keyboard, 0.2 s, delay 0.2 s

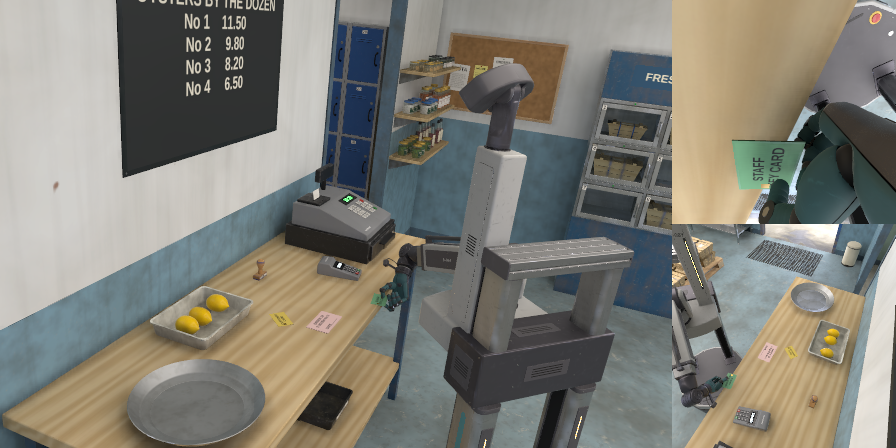R 266 995 1903, -65 13 -75, 35 93 -14, 7, tips 18 29 104, 18 66 105, 6 37 87, -8 31 78, -19 32 70. Camera 1895, 3 35 94, 100 -9 0

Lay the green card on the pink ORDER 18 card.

> x7 index 1 -2 0
